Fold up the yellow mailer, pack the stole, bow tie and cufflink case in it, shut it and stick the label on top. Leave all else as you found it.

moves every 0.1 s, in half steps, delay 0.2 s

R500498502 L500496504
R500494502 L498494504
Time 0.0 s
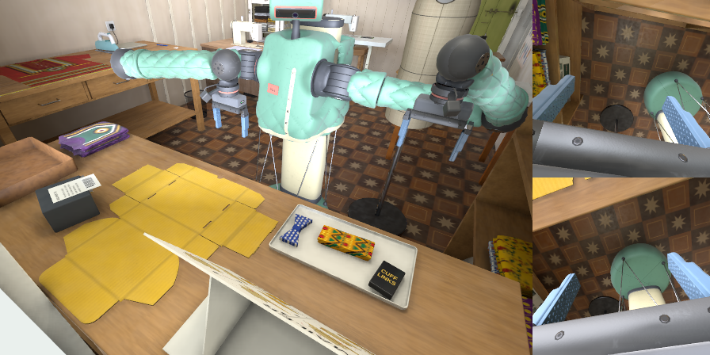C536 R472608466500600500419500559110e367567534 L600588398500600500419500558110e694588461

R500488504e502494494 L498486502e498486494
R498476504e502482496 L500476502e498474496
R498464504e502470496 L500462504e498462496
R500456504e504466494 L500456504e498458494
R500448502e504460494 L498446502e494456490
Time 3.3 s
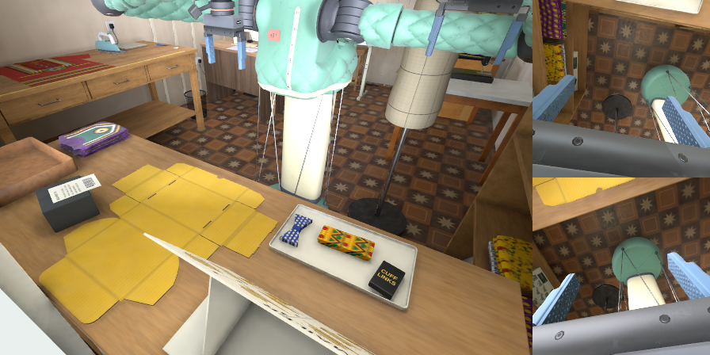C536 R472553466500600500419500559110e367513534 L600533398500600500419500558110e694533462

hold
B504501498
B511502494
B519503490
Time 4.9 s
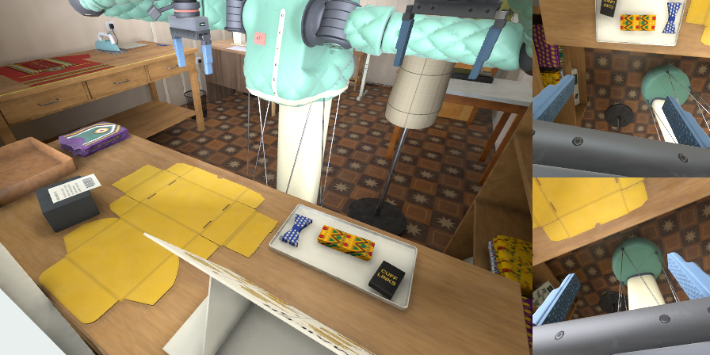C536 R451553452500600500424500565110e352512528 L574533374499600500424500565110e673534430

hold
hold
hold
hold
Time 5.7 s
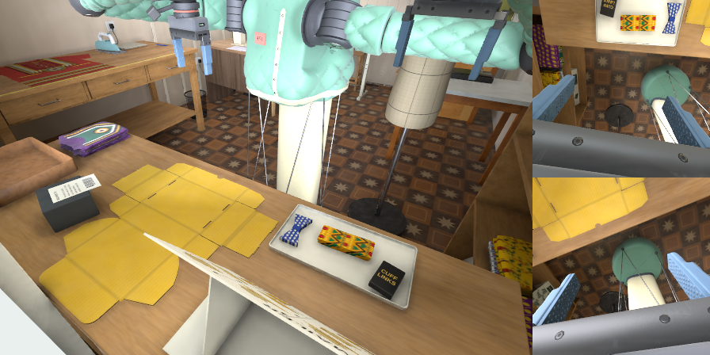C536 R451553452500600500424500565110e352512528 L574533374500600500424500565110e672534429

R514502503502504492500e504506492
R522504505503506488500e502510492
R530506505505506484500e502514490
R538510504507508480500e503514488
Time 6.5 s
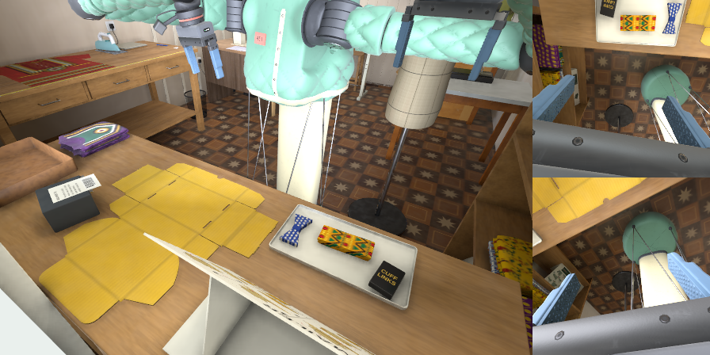C536 R461556452520598506431510572110e352515527 L574533373500600500424500565110e672534429

R568500501518524461500e507524484
R572494497520526459500e505530484
R572488495524530457500e507530484
R574482489528534455500e507532484
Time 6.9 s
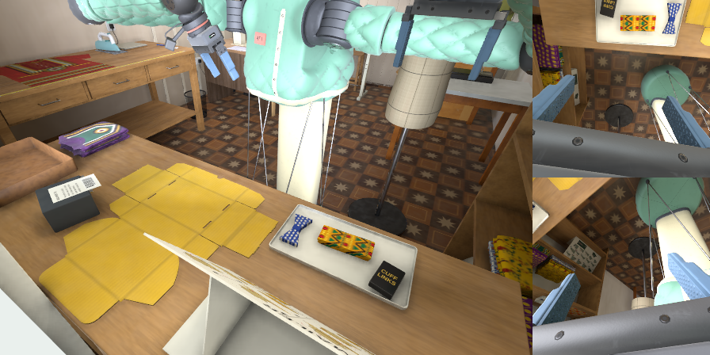C536 R474557451545588512447516583110e352518525 L574533373500600500424500565110e672533429

R569476481532538453500e505536486
R567472471534540452500e509538482
R560468463538544452500e507538484 Le496494494
R554466452544546450500e507544482
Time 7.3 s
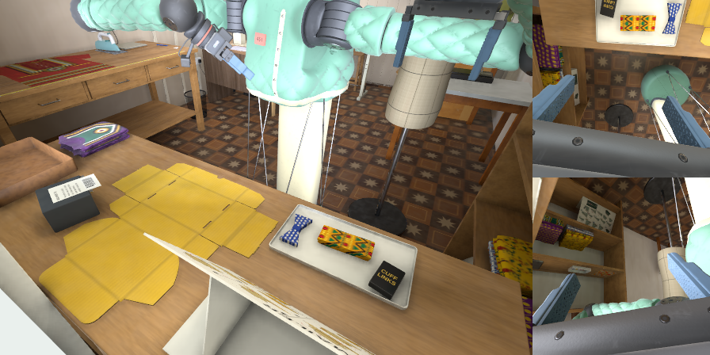C536 R489554447574566513474510596110e353524523 L574533373500600500424500565110e672534429

R545462440548550450500e509540484 Le498488496
R533472428552552452500e507546486
R520476417556554451500e513546481
R506486406560556451500e509546486
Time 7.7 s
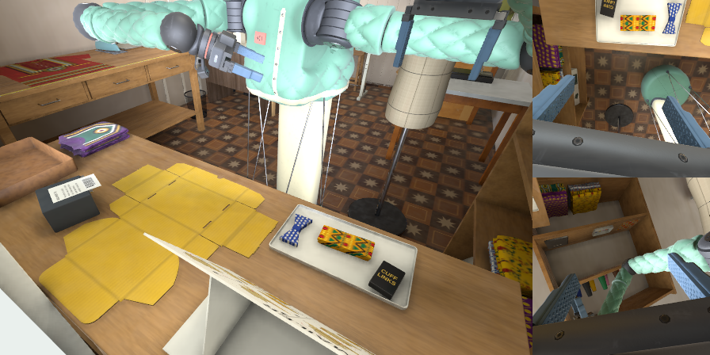C536 R500547436594534500507481598110e354530521 L574533373500600500424500565110e672533429

R494496400562556453500e513548483
R481514397564556455500e513548483
R469522395564558457500e515544483
R459542396566560459500e515544483
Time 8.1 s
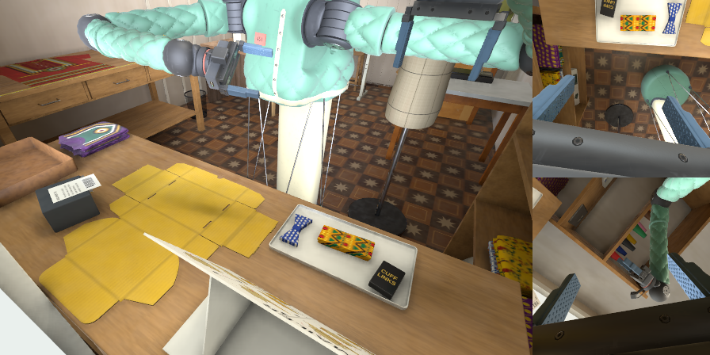C536 R501546415595508471527437572110e356538519 L574533373500600500424500565110e672534429

R456548406564558461500
R452560414563556465500
R451566426561554469500e517528479
R449572440559554473500e519530479
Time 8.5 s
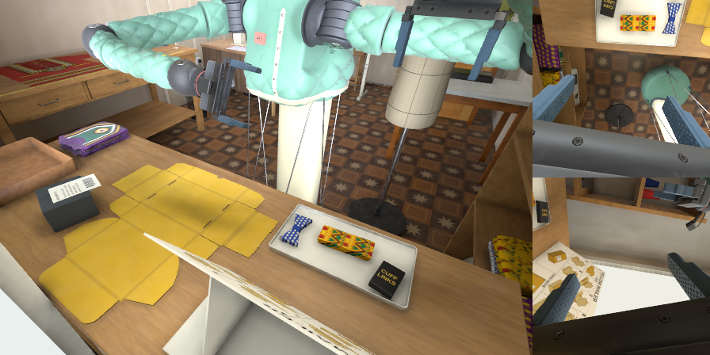C536 R493555394577504437524405522110e358545516 L574533373500600500424500565110e672533429

R454576456557552477500e519522477
R457574470557550481500e519512475
R459580484557548483500e519512475
R464578498555544488500e521514475
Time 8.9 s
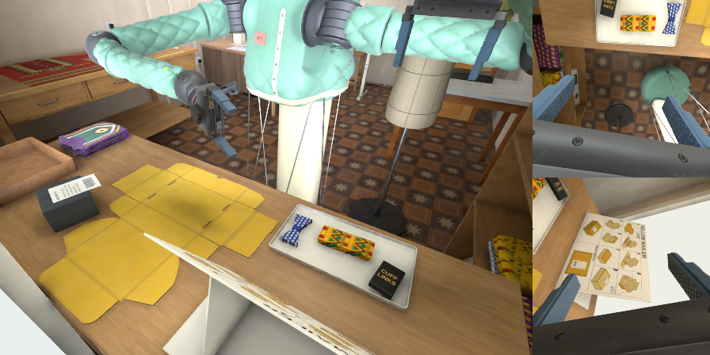C536 R482571382552524418504403475110e361550513 L573533373500600500424500565110e672533429

R468580511556542490500e521512475
R471580525554538494500e521510475
R476574537552536496500e521508475
R482568545552532498500e521508475
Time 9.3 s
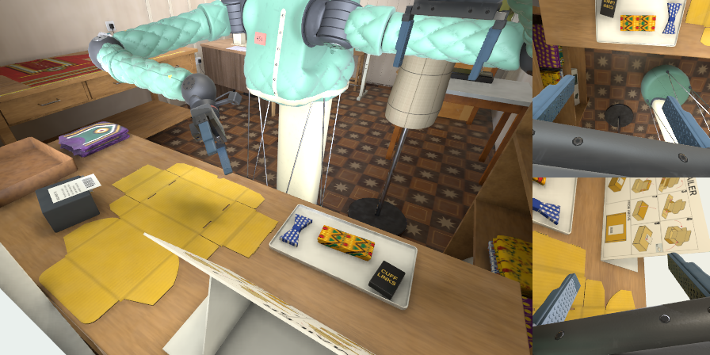C536 R475588381530553421482421441110e364553510 L574533373500600500424500565110e672534429

R486560553550530500500e523510475
R489552557546526502500e521508477
R491546560544524502500e519508479
R493540562542520504500e519508479
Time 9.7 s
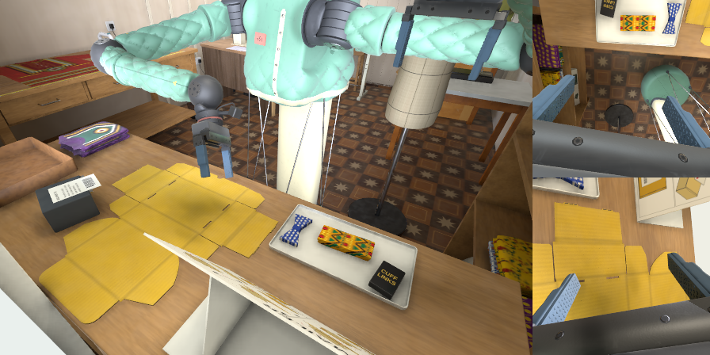C536 R471603391514578440465447423110e367555506 L574533373500600500424500565110e672534429

R495532562540516504500e521510479
R495522558536514504500e519508481
R495518556534512506500e517510483
R496512552530510507500e517510483
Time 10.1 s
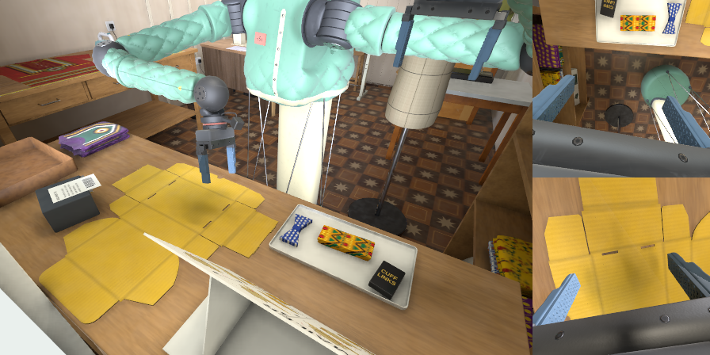C536 R470611403506593464455470416110e369556504 L574533373500600500424500565110e672534429

R498508546526508505500e517508483
R500504542522508505500e515508485
R500502536518506505500
R499500530514504503500
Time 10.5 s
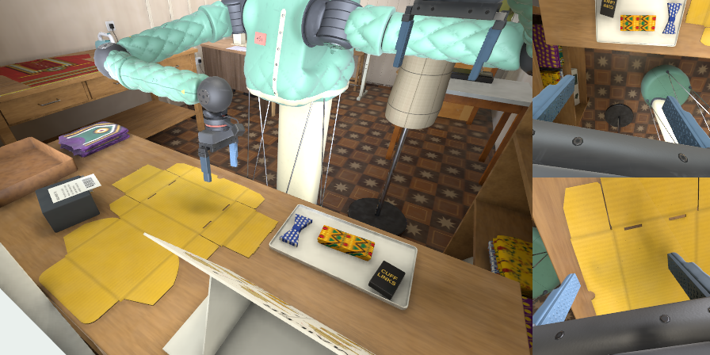C536 R469614413500599484449487415110e371557502 L574533373500600500424500565110e672534429

R497500524512502503500
R499498516508502502500
R500496508
R500496504502500500500
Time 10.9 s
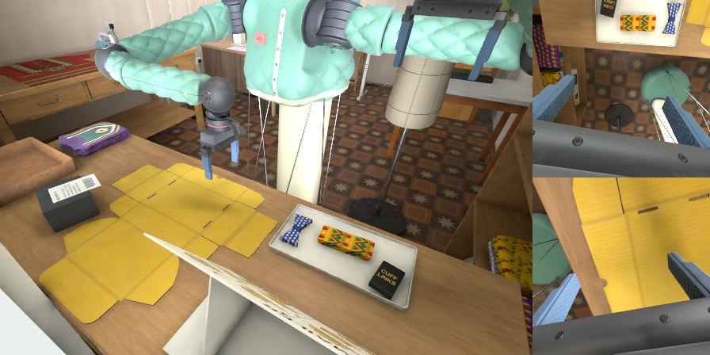C536 R469615418497600494447494415110e372557501 L574533373500600500424500565110e672534429

hold
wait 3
R498496504
R498494506
hold
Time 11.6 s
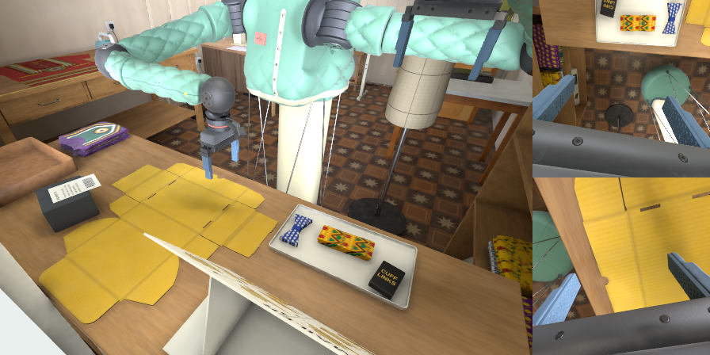C536 R469615419497600496447495415110e372557500 L574533373500600500424500565110e672533429

hold
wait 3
L500498504
hold
L500498502
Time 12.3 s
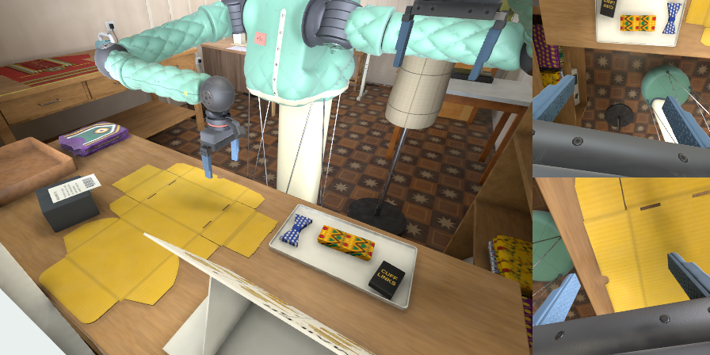C536 R469614419497600496447495415110e372557501 L574533373500600500424500565110e672533429

L502500502
L502500502500500502500
L502500502
L502502500
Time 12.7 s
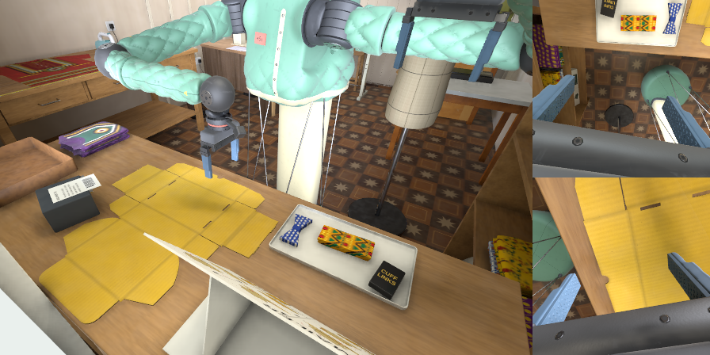C536 R469614419497600496447495415110e372557501 L574534373500600500424500565110e672534429

L504504500500500502500
L504504500e498510498
L504504500500502502500e496510496
L504504498500502502500e496508496
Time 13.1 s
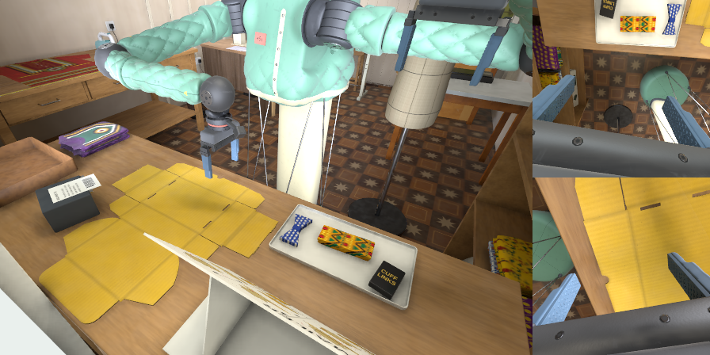C536 R469614419497600496447495415110e372557501 L575535372498600500424498565110e673534430

L504506498e498506498
L504508500500500502500e500508500
L504508500500502504500e498506500
L504508498e502510502
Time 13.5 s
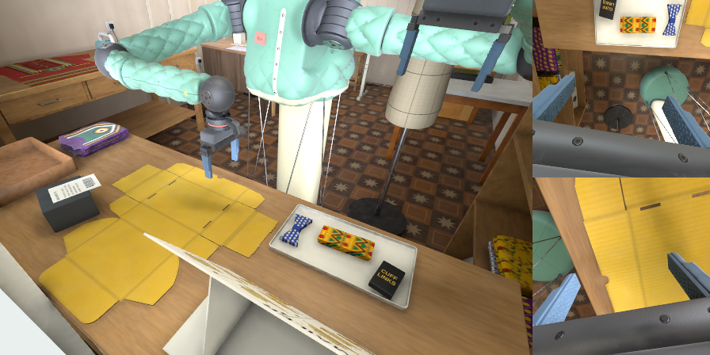C536 R469615419497600496447495415110e372557501 L575537371497600501425497566110e673537431

L504510496500502504500e498512498
L504514496502502504500e498516498
L504512496502500504500e498512498
L502514496500500504500e498508500
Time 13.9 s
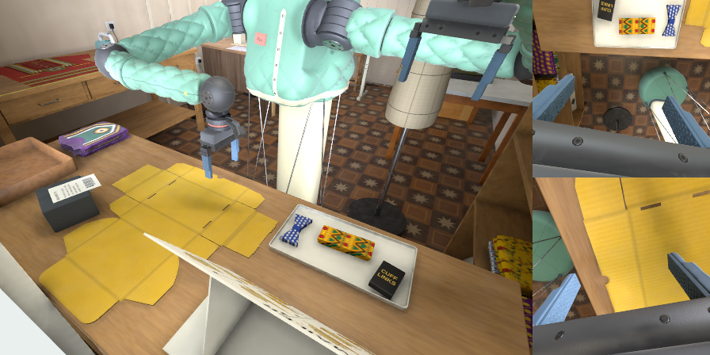C536 R469615419497600496447495415110e372557501 L576540370494600501426495567110e674540432

L502516498500502504500e498514500
L502514498500504506500e498516500
L502518496e498518498
L500518494500502506500e496518498
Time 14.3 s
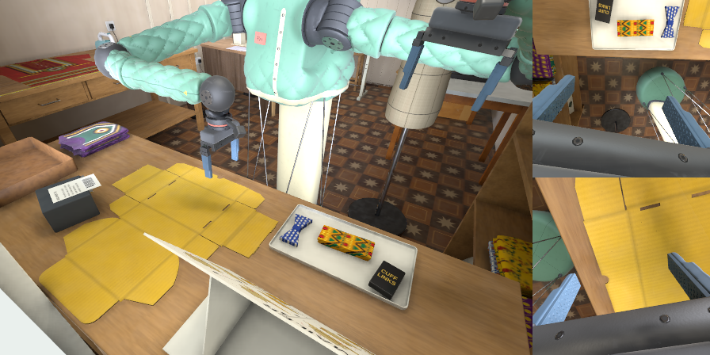C536 R469614419497600496447495415110e372557501 L577544369491600503427492568110e674543433

L498518494500504506500e496516498
L498522494502504506500e496518498
L496524496502504506500e494522496
L494520494500504506500e492520494
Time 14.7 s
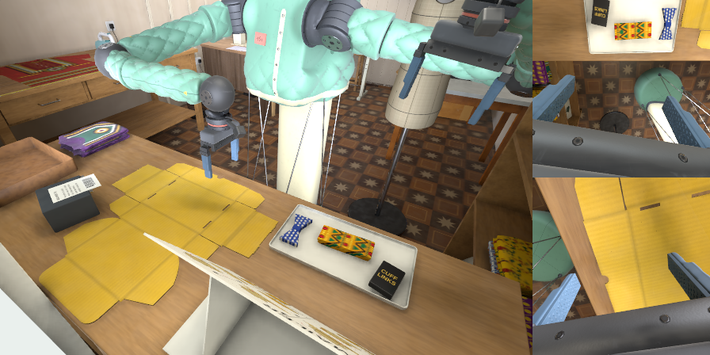C536 R469614419497600496447495415110e372557501 L577549367487599504429488569110e674548434

L492524494500504506500e494520496
L492526494500504506500e492520494
L490526494500506506500e492522494
L486526495500506508500e488526493
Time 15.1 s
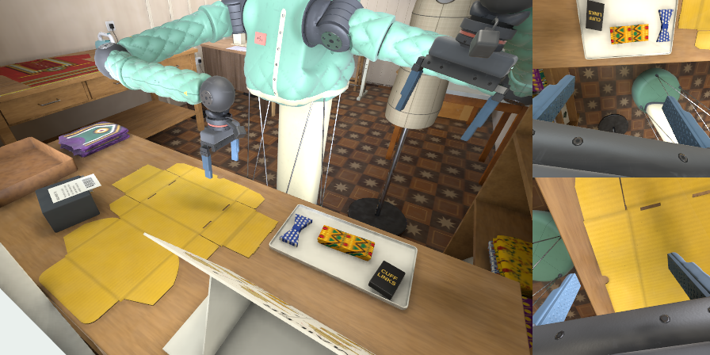C536 R469615419497600496447495415110e372557501 L575554365483598505431484571110e673554434

L484526495500506508500e486526491
L482528495500506508500e483526489
L478528493500508508500e483524487
L476526493500508508500e483522487
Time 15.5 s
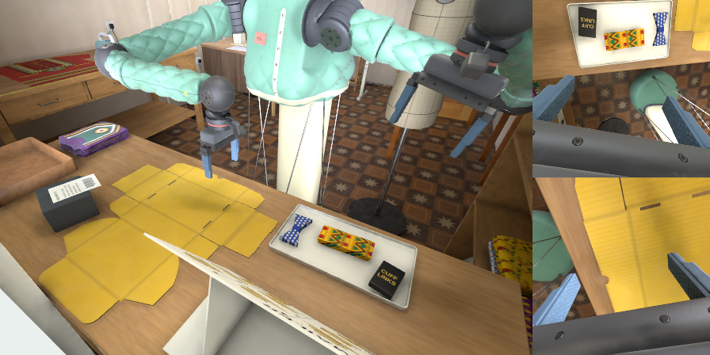C536 R469614419497600496447495415110e372557501 L573561363478597507435480574110e671560434

L474528495500508508500e481526487
L470528495500508508500e481522485
L466528494500508508500e479524483
L464526496500508508500e475526481
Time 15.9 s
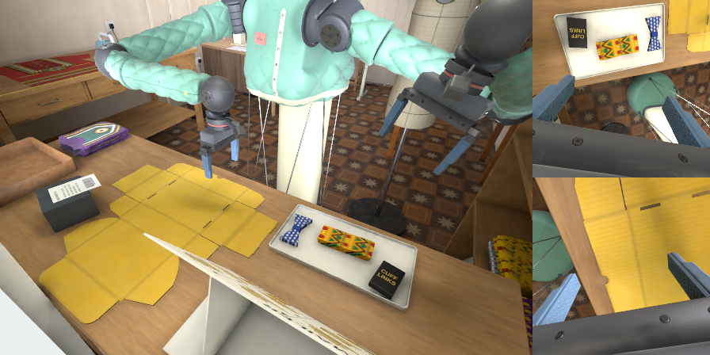C536 R469614419497600496447495415110e372557501 L567567361473596509441476577110e668567432

L460526496500510508500e475524481
L456526496498512508500e475520479
L454524496498512508500e471522477
L452524498500510508500e469526477
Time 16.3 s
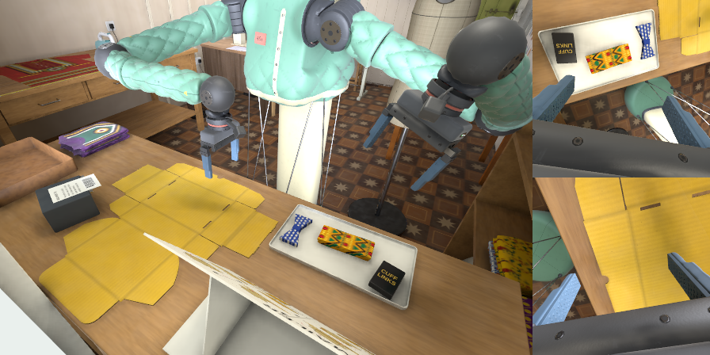C536 R469614419497600496447495415110e372557501 L559574359469594512448473581110e663574429

L450526500500512508500e467524475
L448526502500512506500e467522473
L442524503500512506500e463522472
L440522505500514506500e459522470
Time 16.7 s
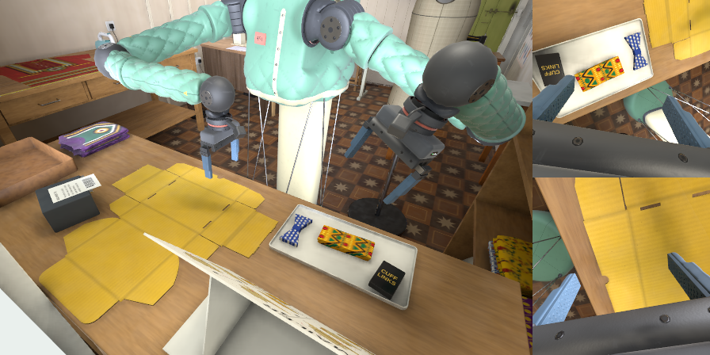C536 R469615419497600496447495415110e372557501 L549580358465593515457470585110e657579425

L438522507500514506500e457522470
L438522509500514506500e455520470
L436520511500514504500e453518468
L435518513500516504500e450518466
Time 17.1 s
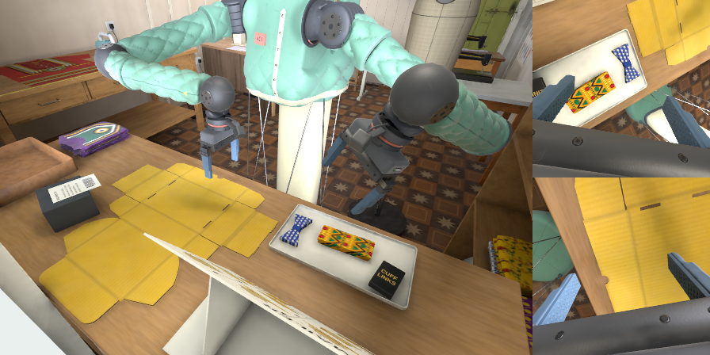C536 R469615419497600496447495415110e372557501 L536586359463591519466468589110e650584420

L433516513500516504500e448518466
L433514513500514504500e446516466
L433512515498516502500e444514466
L431512515498516502500e442512465
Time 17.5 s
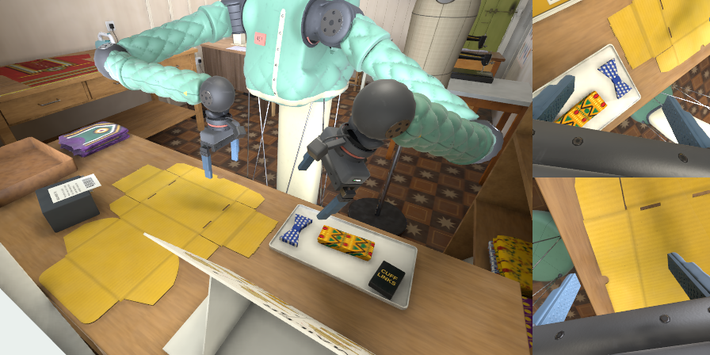C536 R469614419497600496447495415110e372557501 L523590361463590523477467592110e641587414

L431508517498516502500e442508465
L433506517498516502500e442508467
L433504519498516502500e442506467
L435502519498516502500e445502468
